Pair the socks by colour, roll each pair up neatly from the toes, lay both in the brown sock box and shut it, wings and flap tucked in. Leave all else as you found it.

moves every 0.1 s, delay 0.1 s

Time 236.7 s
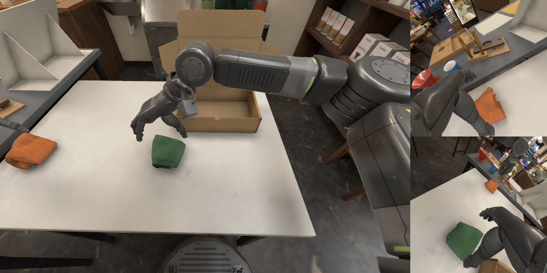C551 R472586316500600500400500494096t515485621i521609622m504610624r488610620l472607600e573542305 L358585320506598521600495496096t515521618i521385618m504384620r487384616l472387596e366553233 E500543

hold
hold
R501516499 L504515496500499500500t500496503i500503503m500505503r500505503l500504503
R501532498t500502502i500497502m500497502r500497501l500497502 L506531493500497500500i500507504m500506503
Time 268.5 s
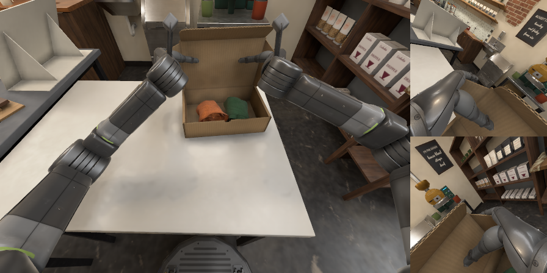C551 R544561381457534584589500546096t516487622i521606624m504606625r487607621l473605602e605565289 L482561382545534582588500452096t515513623i521393623m504393625r487393622l471392600e426587295 E500543

R483498490 L516499489i499502500l501502502
R483499492l499500500 L517499491i500503501m500500499l501504502
R482499493t499507502m500499500r500498500l499498502e491498507 L515499493t500498501i500499500e508498503
R496499497500497500500t499512502r500499500l499494504e503497499 L500499498500503500500t500492501i501497499m500501500l501501501
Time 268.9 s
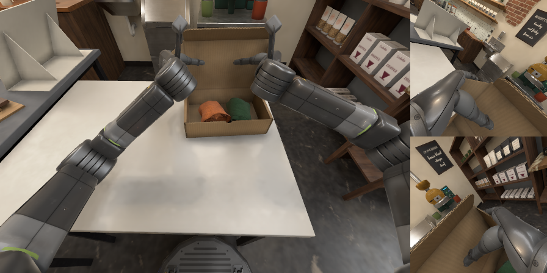C551 R538561378457534584589500546096t515491624i520610623m504608625r487606621l472603603e602566291 L488561378546534582587500452096t515512623i521393623m504393625r487393622l472395601e430587296 E500543

R518498502499495499500t500515502m500499500r500501500l500491505e519496487 L479499503499505501500t500489501i500497499m500499500l500498499
R534499502496490497500t500510500l500494503e532494476 L465500504496509503500t500486501
R539498499494486495500t500497499r500501500l501496502e538489469 L460498501494513505500
R541498497492483493500t500497499l500502499e538485466 L458499499492516507500
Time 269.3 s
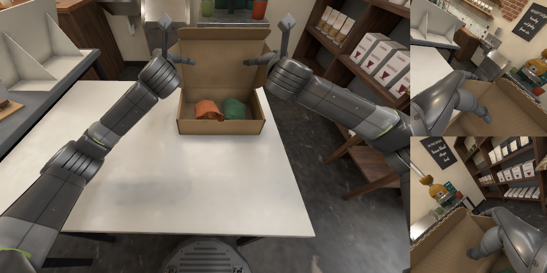C551 R549562379449540576583500556090t515502625i521606624m504607625r487608621l472596607e614563283 L477562380553540575581501442092t515499624i521391623m504393625r487393622l472395602e417586292 E500543

R541498498491481492500t500504500e533482467 L458498498491519508500t500494500
R539497500490480491500t500510500 L460498501491520509500t500490500
R536497503491480490500t500511500 L462497505491521510500t500489501i500518504m500519502r500520501l500514506
R531496508492480490500t500509500 L468497509492521510500t499494501i500527503m500527501r500526500l500521508
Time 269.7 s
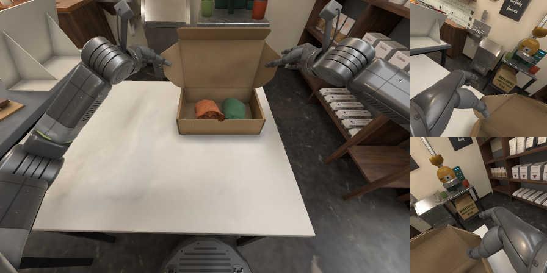C551 R564562378437555554565499576084t515508625i521606624m504607625r487608621l472597606e625556272 L462562380565556552562501422079t515489625i521395624m504396625r487398623l472398603e400578286 E500543

R525498512493480490500t500498500i500498501m500499501r500499500l500504498 L474497513493520510500t498496500m500524500r500522499l500518506
R516498517494482491500t500504500i500494502m500496501r500498500 L484497517495517509500t499496499i500513500m500512499l499507501
R507498521496485492500t501513499i500489503m500493501r500498501l500502499 L493497521496514507500t501501497i500506499l499501499
R498497525497488494500t501521497i500487503m500491501r500496501l500499500 L502498525497511506500r500501500l499499499
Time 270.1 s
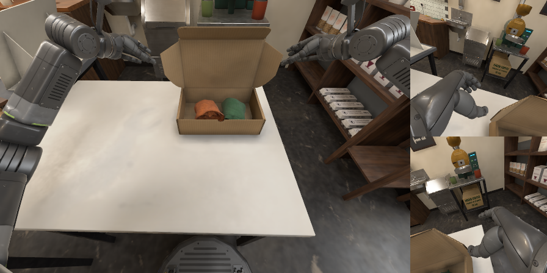C551 R572562386433568531541500591067t516518624i521596627m504602626r487606622l472599605e622552276 L454561387568568529539500408049t515484625i521420625m504420625r487419622l473420611e399570288 E500543

R494498526498491495500t500497500i500503499m500499500r500497500l500498501 L506499526498509505500l500498498
R494499517499495496500t499493501i500503498m500497500r500493500l500494502 L505499517499506503500
Rt499490501i500501497m500492499r500490499l500491503 Lt500501500
Rm500489499r500489500l500488502 Ll499498499
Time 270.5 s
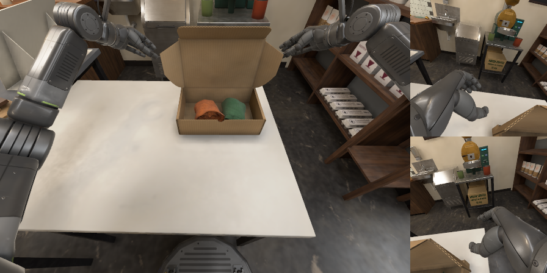C551 R570562391434571525535500594066t515515625i521594628m504597626r488598622l473590609e615551283 L456562393567571522532500405050t515485624i521421625m504420625r487420622l473418610e406566293 E500543

R500497497m500489500r500489500l499496500 Ll500500499
Ri500495499m500488500r500488500
Ri500489500m500489500r500489500l499498499
Ri500489500m500495500r500495500l500497500
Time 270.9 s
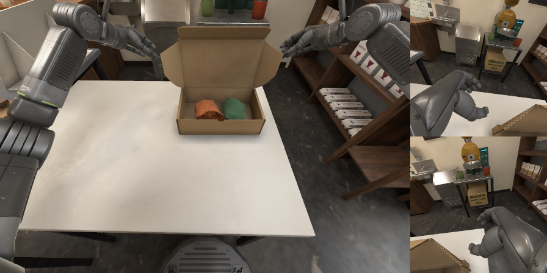C551 R570561391434571525536500593055t515514624i521586625m504582625r488583622l472585609e615551283 L456561393567571523533500405050t515486625i521421625m504420625r487420622l473418609e406566293 E500543

R499500499i500495500m500497500r500497500 L499500499
R499500499t500502500
Rt501511499i500496500m500496500
Rt500502500i500498500m500499500r500499500 L499499499
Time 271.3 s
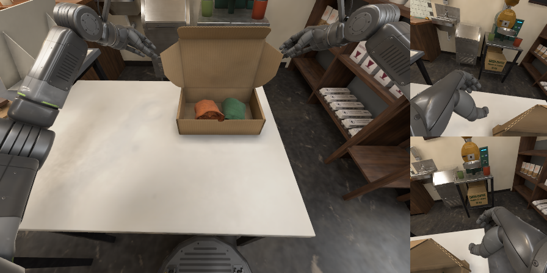C551 R570562392434571525536500593048t515517624i521580625m504579625r488580622l472582609e615551283 L456562393567571523533500405050t515486625i521421625m504420625r487420622l473418609e406566293 E500543

Rt500497500
hold
R498498496500499500500t500495500i501502500m500502500r500501500l500501500 L504498496t500501500i500498501m500499500r500499500l500499500
R494497490501497500500 L512497489501501500500
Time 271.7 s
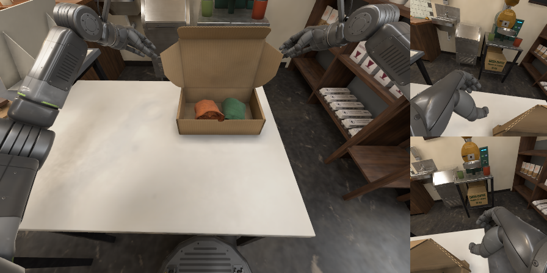C551 R570562391434571525535500594050t515514624i521580625m504579625r488580622l472583609e615551283 L457562392567570523533500405051t515486625i521420625m504420625r487420622l473418609e406566293 E500543

R491496486501495500500i500501500 L518497484i500499500
R490496484501495500500e506499494 L520497483501502500500
R488497485501495500500e505499495 L519497484501504500500
R487498487501494500500e503500497 L516498485501505500500
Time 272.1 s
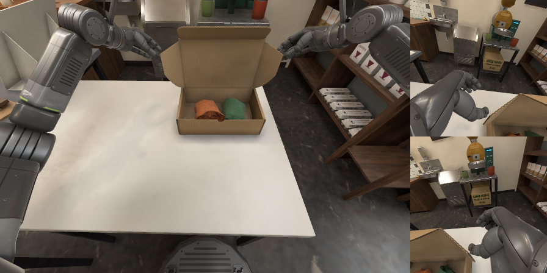C551 R566561386433570522529498596052t515513624i521580625m504580625r488581622l472583609e618551280 L464561387567570522530502405052t515486625i521420625m504419625r487419622l473417609e405568292 E500543

R486499489500493500500 L515499487500506500500
R485499490500494500500 L515499489500507500500
R483499491500494500500 L516499490500508500500e503498502
R483499493500493500500 L517499491500507500500
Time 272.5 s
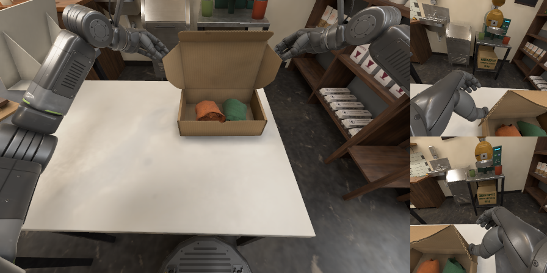C551 R560561382431570516521498598052t515514624i521580625m504580625r488581622l472583609e618552280 L470561382569571516521502402051t515486624i521420625m504419625r487419622l473417609e405569292 E500543

R482498494500492500500t500502500i500499500m500499500r500497500l500497500 L518498493500508500500t501498500i500501500m500501500r500503500l500503500
R482499496500492500500t501509500i500496500m500498500 L519499495500509500500t501492499i500504500m500502499
R482499498500492500500t501515498i500493499m500496499r500494500l500494500 L518499497500508500500t501486498i500507499m500504499r500506500l500505500
R482499499500492500500t502521496i500488499m500493499 L517499499500508500500t501479496i500511499m500506499l500504500
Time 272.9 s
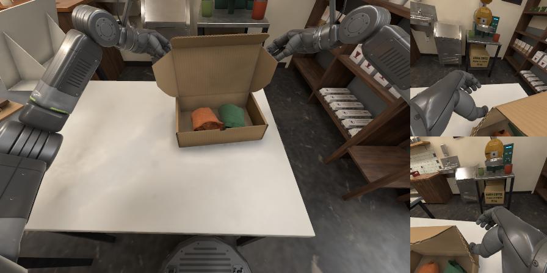C551 R553561380429570508509498600041t515522624i521576625m504578625r488578622l472579609e615553283 L478561380570571508509502400041t515478624i521423625m504421625r487422622l473421609e409569294 E500543

R482498499500493500500t502520495i500488498m500492499 L517499499500507500500t502481495i500512498m500508499
R482498500500495500500t501512497m500493499 L516498500500505500500t501487497i500509499m500507499
R483499501501497500500t500505499i500494499m500494499r500496500l500496500 L516498500500503500500t499511503i500498501m500500501r500502500l500503500
R483499501501498500500t500500501m500495500r500496500 L516499501501502500500t498514505m500499502r500504500l500504500
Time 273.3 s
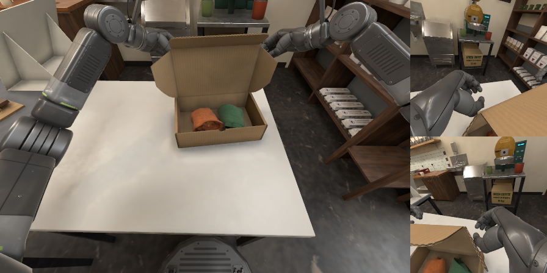C551 R546561380429570502501498600012t516540619i521564623m504569624r488574622l472576609e611553286 L485561380571571502501501400017t516463621i521434624m504429624r487426622l473424609e413568297 E500543

R483499501t499480505i500505502m500501501 L516499501501502500500t499513504i500496502m500501502r500504500
R482498502t499477506m500502502 L515499502m500503500
R485498501t499477504 L511498501500500500500t500502500
Rt500485502 L506499500
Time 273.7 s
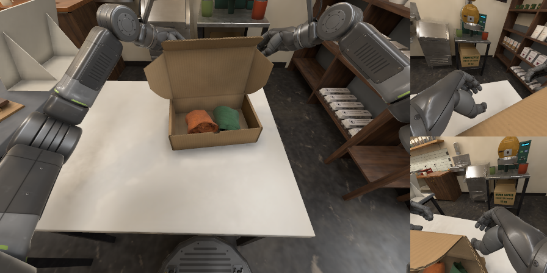C551 R540561381429570502500498600034t514520625i521569625m504570625r488571622l472573609e608553289 L491561381571571501499502400031t515476625i521430626m504430625r487430622l473427609e418567299 E500543

Rt501492500
Rt501497500
Rt501501500
Rt501504500
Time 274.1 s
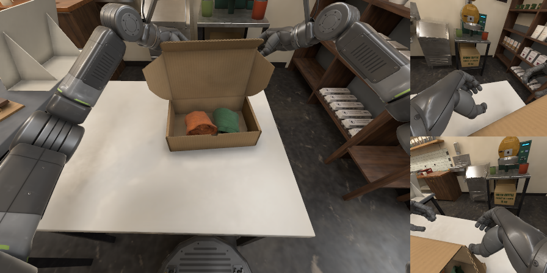C551 R539561381429570502501498600041t515514625i521569625m504570626r488571622l472573609e608553289 L492561381571571501500502400031t515476624i521430626m504430625r487430622l473427609e418567299 E500543

Rt501505500
Rt501506499 L499498498
R500498498t501506499
Rt500505499
